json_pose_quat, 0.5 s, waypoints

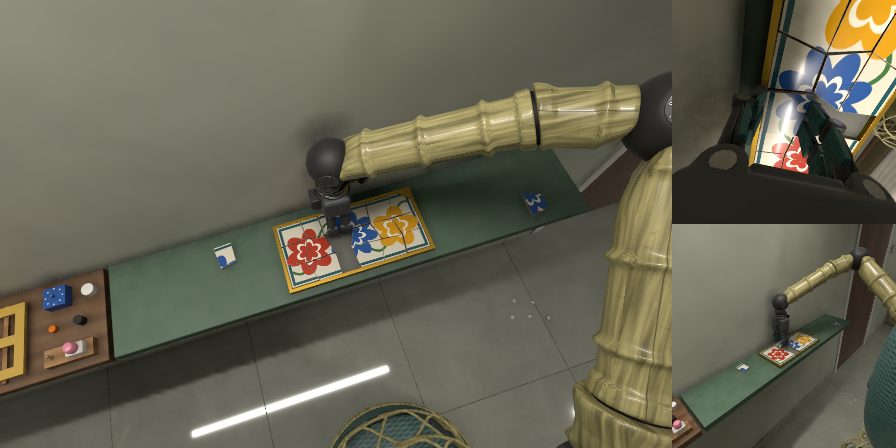R 689 -81 34, 0 0 -100, -99 15 0, 52. Base. Camera 320 42 856, 39 -13 -91, -39 -92 -4
{"arm": {"position": [0.689, -0.081, 0.034], "rotation": [0.001, 0.650, -0.760, -0.002], "gripper": 0.052}, "base": [0.000, 0.000, 0.000]}

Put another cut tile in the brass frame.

{"arm": {"position": [0.690, -0.081, 0.031], "gripper": 0.047}}
